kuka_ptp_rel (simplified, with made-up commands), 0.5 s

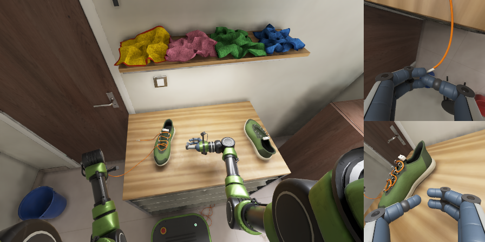R joints 14 2 75 82 -94 26, 545 -115 964, 59 64 -50, 49 -77 -41, 10, tips 0 -14 130, 12 13 131, -12 13 131. L joints 18 -4 101 -12 -112 -5, 440 376 933, 37 26 -89, -90 -14 -42, 0, tips 0 3 128, 12 -5 131, -12 -3 131. Torso joints 790. Base. Camera 106 -10 1787, 59 -9 -80, -15 -99 0

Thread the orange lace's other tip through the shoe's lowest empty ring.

R: GRIP(10.5)
L: PTP_REL {A1 -14.94, A2 11.53, A3 -16.55, A4 -17.82, A5 -0.34, A6 -30.63}
L: GRIP(0.2)
